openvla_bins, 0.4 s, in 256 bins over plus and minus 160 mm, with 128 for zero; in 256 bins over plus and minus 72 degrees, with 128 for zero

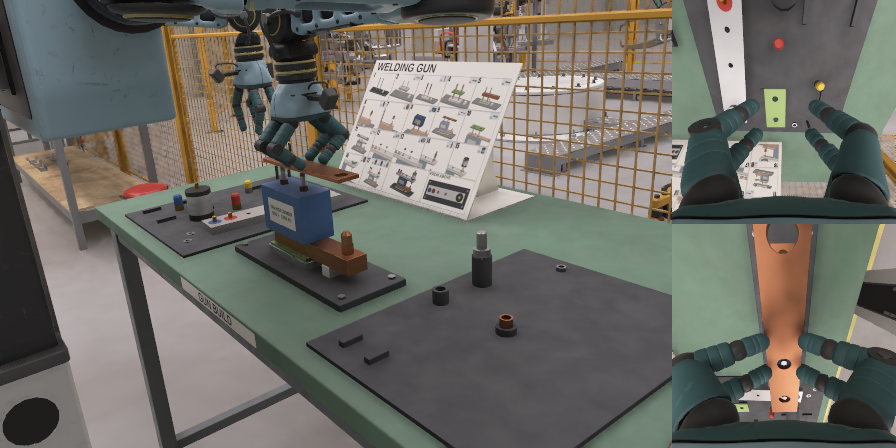R -44 -79 915, 9 94 33, -82 25 -52, 24, tips 19 -20 108, 19 20 109, -19 20 108, -19 -20 108. L -165 -210 1290, 9 94 33, -60 -22 77, 50, tips 18 33 131, 19 -33 131, -19 -33 131, -19 33 131. Base. Camera 381, -9 -94 -33

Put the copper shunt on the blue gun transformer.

129 141 133 128 128 128 21 128 128 128 128 127 127 128 128 128 128 128 128 128 128 128 128 128 128 114 128 128 128 128 128 128 128 128 128 128 128 128 128 128 128
